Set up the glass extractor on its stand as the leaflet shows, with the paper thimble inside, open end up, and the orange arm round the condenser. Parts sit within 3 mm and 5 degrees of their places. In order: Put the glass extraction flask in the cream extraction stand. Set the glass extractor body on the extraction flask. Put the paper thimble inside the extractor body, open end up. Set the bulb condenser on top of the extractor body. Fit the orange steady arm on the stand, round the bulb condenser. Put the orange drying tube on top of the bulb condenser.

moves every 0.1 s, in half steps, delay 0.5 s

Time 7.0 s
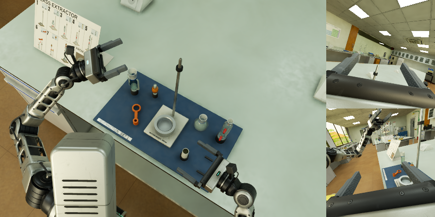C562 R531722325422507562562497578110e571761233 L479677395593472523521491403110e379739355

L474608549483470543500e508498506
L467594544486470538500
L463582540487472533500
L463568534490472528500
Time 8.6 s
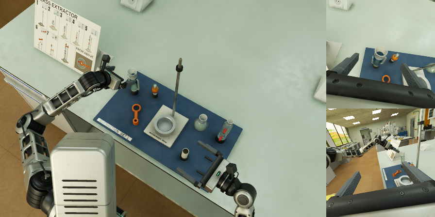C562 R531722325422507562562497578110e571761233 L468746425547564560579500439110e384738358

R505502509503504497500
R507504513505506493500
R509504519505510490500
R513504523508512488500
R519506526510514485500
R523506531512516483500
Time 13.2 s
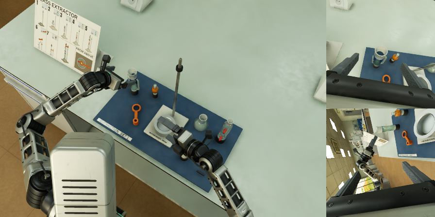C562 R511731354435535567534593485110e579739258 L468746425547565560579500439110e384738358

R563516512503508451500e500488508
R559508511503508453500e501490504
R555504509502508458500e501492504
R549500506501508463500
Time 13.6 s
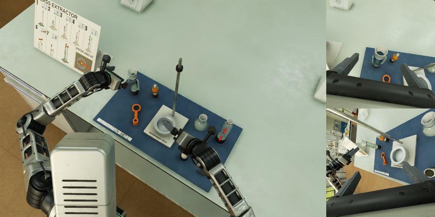C562 R524742359461556573574566489110e579736260 L468746425547565560579500439110e384738358

R544496506501508469500
R538494503502508473500
R531494501501506477500
R525494501502504482500
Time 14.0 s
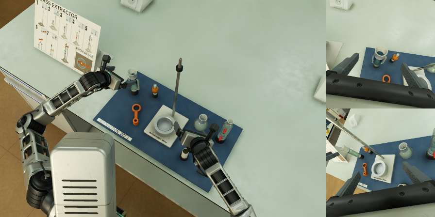C562 R537746362488563577593534486110e580734261 L468746425547565560579500439110e384738358

R518494502502504487500
R511498500500502492500e499504501
R506500500
R503500500499500499500
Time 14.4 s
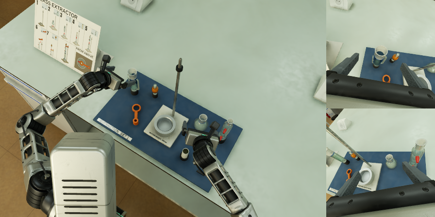C562 R547745363508562578597511481110e580732262 L468746425547565560579500439110e384738358

hold
hold
hold
R501520513500500500493
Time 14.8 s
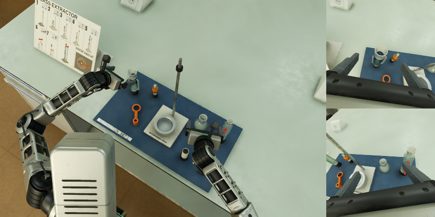C562 R551744363517560578598501478110e580731262 L468746425547565560579500439110e384738358

R505544526500500500480
R509566536
R510576543501502501488
R511580547
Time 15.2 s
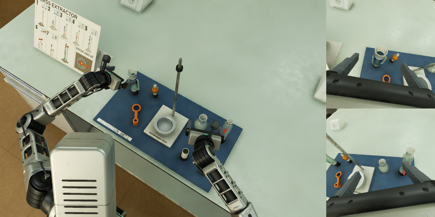C562 R552744363517560578598500478110e580731262 L468746425547565560579500439110e384738358

R511578544501500499494
R509562536
R506544524
R502522511
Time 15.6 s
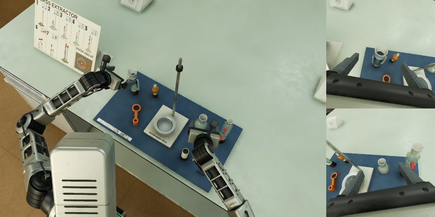C562 R553757371518560578597500478078e577737265 L468746425547565560579500439110e384738358

R501506504
R500500500
hold
R501502501
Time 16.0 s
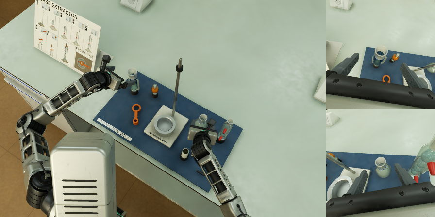C562 R555770378518560578597500478072e573743269 L468746425547565560579500439110e384738358

R505514517
R507528531
R507534540
R508532541
R510528537
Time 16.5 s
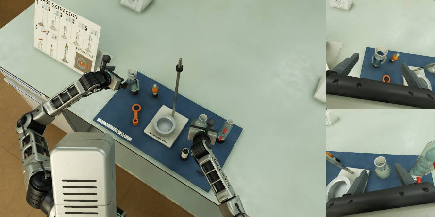C562 R555771379518560578597500478072e572744269 L468746425547565560579500439110e384738358

R509524530
R505514517
hold
hold
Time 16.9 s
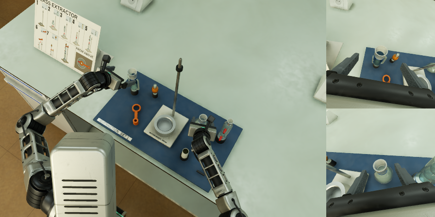C562 R557778387518560578597500478072e568746275 L468746425547565561579500439110e384738358

R499500499499500501460
R500500500499500501460
R500500500500500500472
R500500500
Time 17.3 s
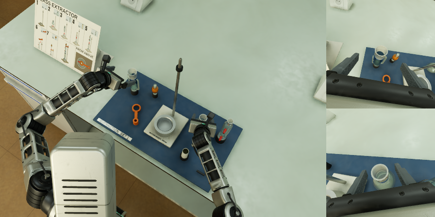C562 R558781391518560578597500478072e565746278 L468746425547565560579500439110e384738358

Re503494500
hold
hold
R492478500500498500500
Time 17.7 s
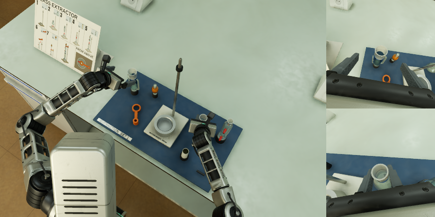C562 R558781391518560578597500478036e565746278 L468746425547565560579500439110e384738358

R479456498500496500500
R456438497500494500500
R434436496500490500500
R421434497500486500500
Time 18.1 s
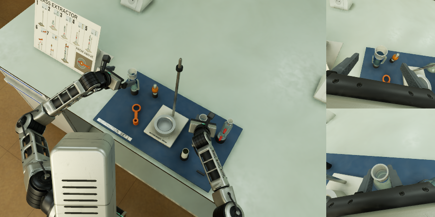C562 R558781391518560578597500478036e566745279 L468746425547565560579500439110e384738358

R415442494500486500500
R408456492501484501500
R403474492501484501500e486490521
R401494493500482500500
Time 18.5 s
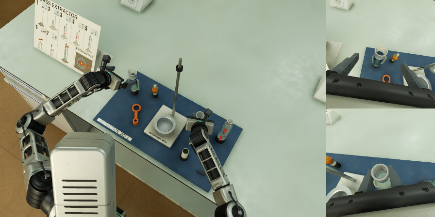C562 R551772391515560578598500481036e566743279 L468746425547565560579500439110e384738358

R405512492500484500500
R429526494500488500500
R456528497500492500500
R482518498
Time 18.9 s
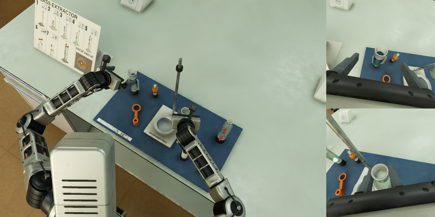C562 R532761389506560580600501493036e565739283 L468746425547565560579500439110e384738358

hold
hold
hold
hold
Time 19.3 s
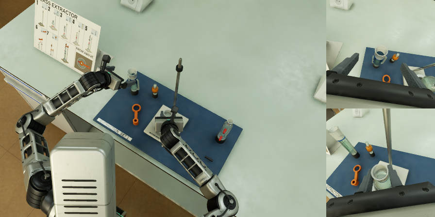C562 R515764387498560580600500503036e560741287 L468746425547565560579500439110e384738358

hold
R503500500
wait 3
R499508501
R497518500
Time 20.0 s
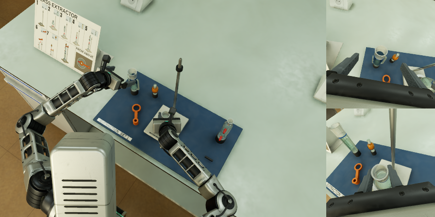C562 R513765387497560580600501504036e559742287 L468746425547565560579500439110e384738358

R497524500
R500528500
R500528500
R500526500
R500522500
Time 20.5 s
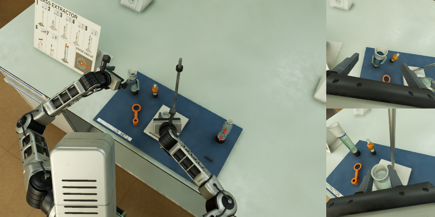C562 R514767387497560580600501503036e559742287 L468746425547565560579500439110e384738358

R499518499
hold
hold
R500504500500500500528
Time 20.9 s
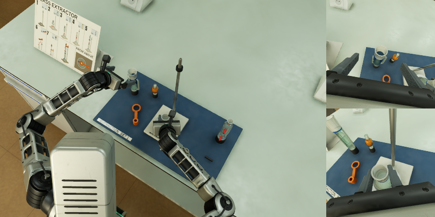C562 R513773387497560580600500504036e559745286 L468746425547565560579500439110e384738358

hold
hold
hold
R500496497 L503502503500500500483
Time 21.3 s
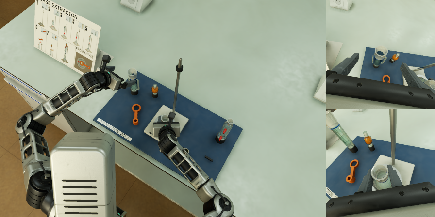C562 R513775387497560580600500504036e558747286 L468746425547565560579500439110e384738358

R501484480 L511514515
R504472461 L522528526501500499475
R509466440497502500500 L530538535
R518466426494504500497e544484459 L533542538
R532478416493506501500e547484451 L530540538
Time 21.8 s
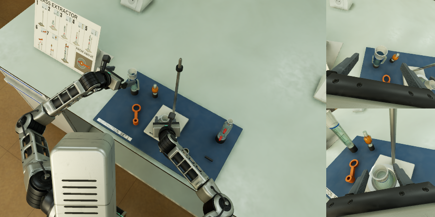C562 R513776387497560580600500503064e558748285 L468746425547565560579500439110e384738358

R543494414490510501500e545490442 L528536534
R550502413489512500500e541492438 L524530529500500500500
R550504413489512500500e538490435 L519524523500500500460
R549506414487512501500e534490433 L509516513500500500460
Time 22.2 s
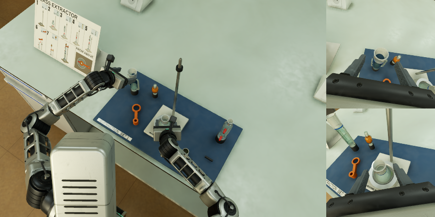C562 R514771379497560580600500503064e563747281 L472752430547564561579500439078e389741359

R547506418487512501497e529488435 L503506503500500500470
R537504433490510501500e523486446
R526504454494508500500 L500500500
R515502478497504500500
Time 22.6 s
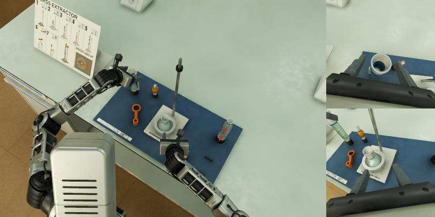C562 R523768361502565576600501496061e572744269 L478760438547564560579500439078e398744361

hold
hold
hold
hold
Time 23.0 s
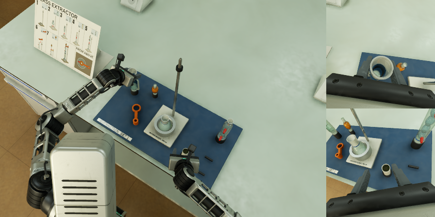C562 R533769343508571570599500488058e580741254 L479761439547564560579500439044e399745362

hold
L500478500
L500456500
L502442496
L509442486
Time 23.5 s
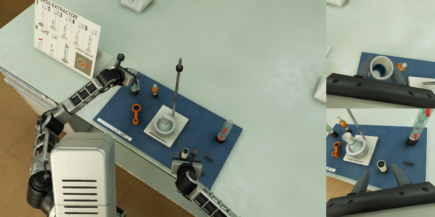C562 R534769341509572569599500487058e580741253 L479761440547564560579500439044e399745362

L527448464
L542456442
L551460431
L551458428
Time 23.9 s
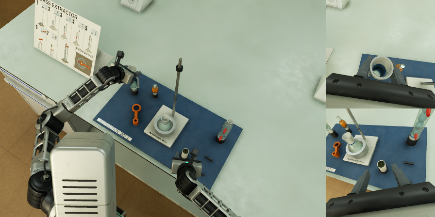C562 R534769341509572569599500487058e580741253 L479756440547564560579500439044e400743363

L552456427
L552458427500500500504
L555462427
L555464427
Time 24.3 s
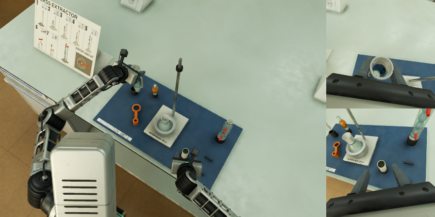C562 R534769341509572569599500487058e580741253 L487744429547564561579500439044e404740365

L554468426
L554472423
L554482423
L552492427
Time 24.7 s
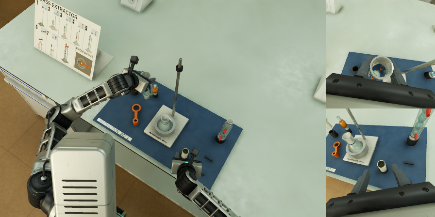C562 R534769341509572569599500487058e580741253 L499735413547564561579500439044e413737367

L542508445e537496496
L525516466499502499500e511492500
L510514485e499494501
hold
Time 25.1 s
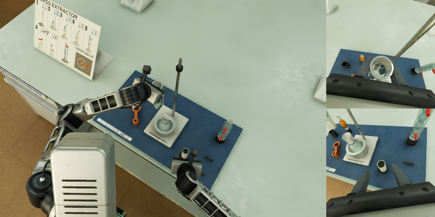C562 R534769341509572569599500486058e580741253 L509730399547564561579500439044e422735367

hold
hold
L500508500501500501500
L500518500
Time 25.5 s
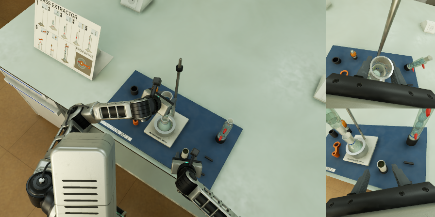C562 R534769341509572569599500487058e580741253 L517731388548564560579499438044e430734367

L500524500
L500528500
L499528499
L499526499
L500520500
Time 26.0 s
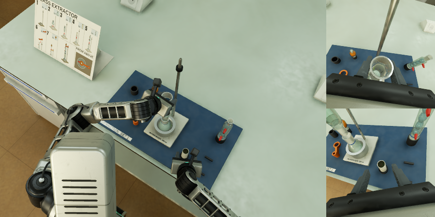C562 R534769341509572569599500487058e580741253 L517733388547564560579500438044e430734367

L500516500
L500510500
hold
hold
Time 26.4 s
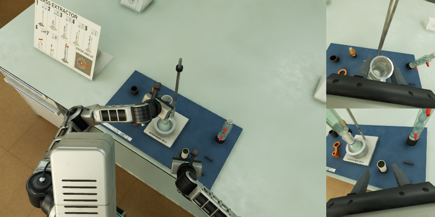C562 R534769341509572569599500487058e580741253 L517738388547564560579500438044e428737366

L500504500500500500530
hold
hold
hold
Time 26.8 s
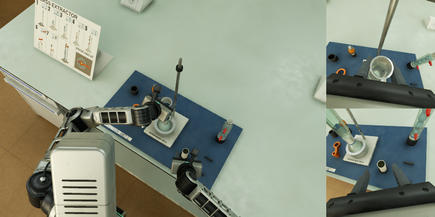C562 R534769341509572569599500487058e580741253 L517741388548564561579500438044e427739366

R501508504 L493490493
R502520517 L481472477
R503530527499500499500 L462464465499502501500
R506534533 L445470461499510501497
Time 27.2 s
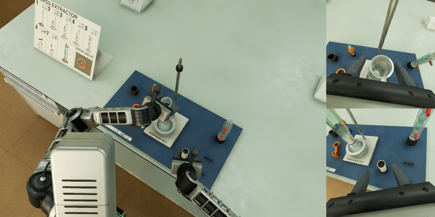C562 R534769341509572569599500487058e580741253 L517742388548564560579500438074e427739366

R506534530 L432492473500520503500
R505528526 L425524490498530504497
R502518517500500500466 L423544503497534506492
R500508508 L423550508497536506500
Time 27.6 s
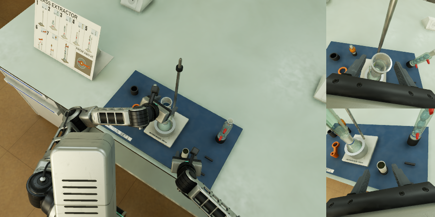C562 R535772344509572569599500486058e579742254 L514738385548564560579500438074e427738366

L425552510498538504495
L427556513497538503500
L433560516497536503496
L441564519498536504500
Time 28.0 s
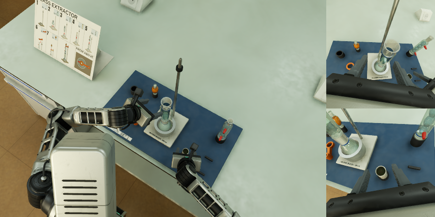C562 R536779350510572569599500486054e577745257 L499739380556565551567501426063e411739366

L448568521498536504500
L457568524498538504500
L464570525498538504500
L468574527498536504500
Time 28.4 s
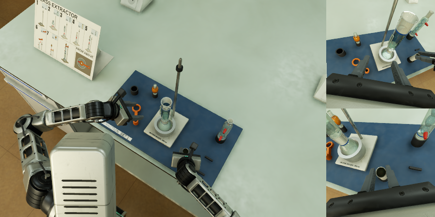C562 R536779350510572569599500486027e577746258 L483751382565568533544501410054e383739357

L475568523500532503500
L482554519500526503500
L490536512500516503500
L497514506501508501500
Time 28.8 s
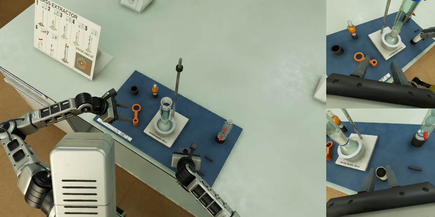C562 R536779350510572569599500486027e577746258 L473765387570570513518501402054e370734349

hold
hold
hold
hold
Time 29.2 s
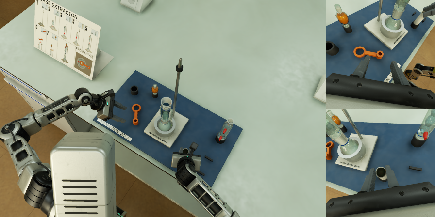C562 R536779350510572569599500486027e577746258 L468778392570572498497500400054e371739349

R500478500
R500452503
R494430511 L500500500
R485420522500498500500
R480410532500496500500e498456548
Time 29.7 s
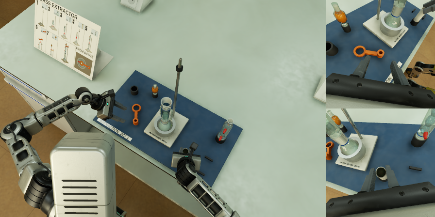C562 R536779350510572569599500486027e577746258 L468779392569572497495501400054e372740350

R479404536500494500500e494446555
R479402536500494500500
R477402537500494500500
R477402537500494500500 L500500500
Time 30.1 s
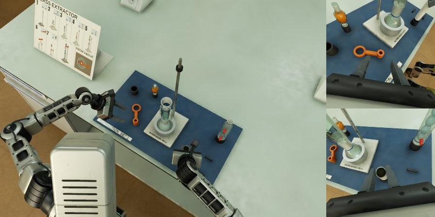C562 R535768352510572569599500487027e577740263 L468779392569572497495501400054e372740350

R477402537500494500500
R476402539500494500500
R474402540500494500500
R474406543500494500500
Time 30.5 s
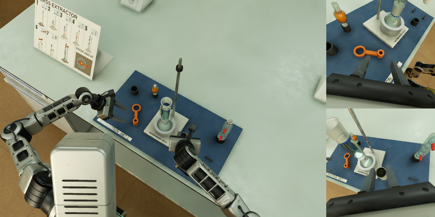C562 R530747359507572569600500491027e574729275 L468779392569572497495501400054e372740350

R471412548501494501500
R464434558501492501500
R459462565501492499500
R467498555501494499500
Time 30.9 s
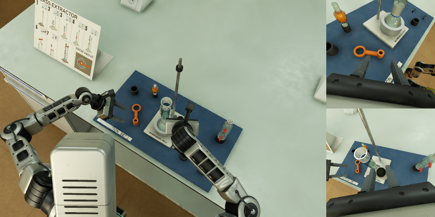C562 R526729367504572569600500495027e570720283 L468779392569572497495501400054e372740350

R479522536501496499500
R492522515
R498510504501498501500
hold
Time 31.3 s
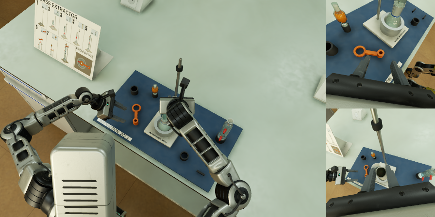C562 R518710379499573569600500501027e557706295 L468779392569572497495501400054e372740350

hold
R500510500
R500520500
R500532500
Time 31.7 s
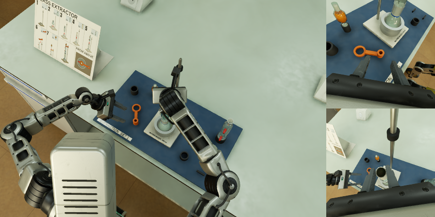C562 R514712385498572569600499503027e554707297 L468779392569572497495501400054e372740350

R500542500
R501546499
R500546500
R500542500
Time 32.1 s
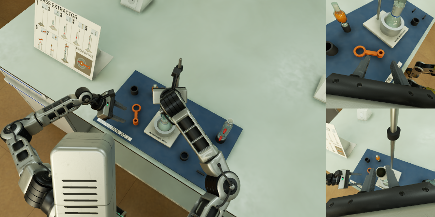C562 R513713385497572569600500504027e554708297 L468779392569572497495501400054e372740350

R500538500
R500530500
R500522500
R500510500
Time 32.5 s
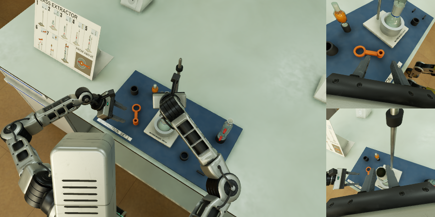C562 R513721385497572569600500504027e556713296 L468779392569572497495501400054e372740350

hold
hold
R500500500500500500517
hold
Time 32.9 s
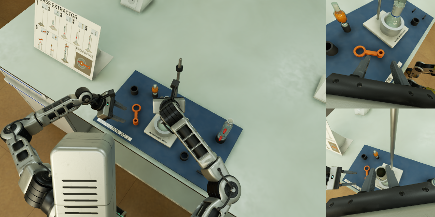C562 R513730385497572569600500504027e557718295 L468779392569572497495501400054e372740350

hold
hold
R502488493
R505468485
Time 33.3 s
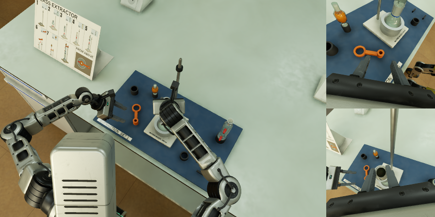C562 R514731385497572569600500504027e557718295 L468779392569572497495501400054e372740350

R524466475501504499505
R556488467501510499500
R582516465503514500505
R590532465504514499500
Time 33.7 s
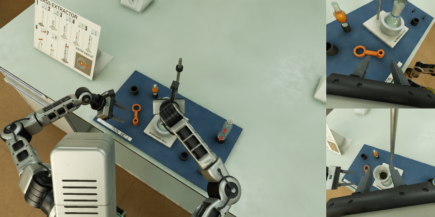C562 R514731385497572569600500504044e557718295 L468779392569572497495501400054e372740350

R589538467504514499504
R588540468504514499500
R588542468504514499505
R588542468503516500500
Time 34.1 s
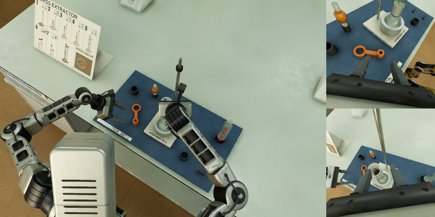C562 R522726380501571570600500499054e562716292 L468779392569572497495501400054e372740350

R588540468504516502504
R589538469506514500500
R588540468504514499505
R586540469504514499500
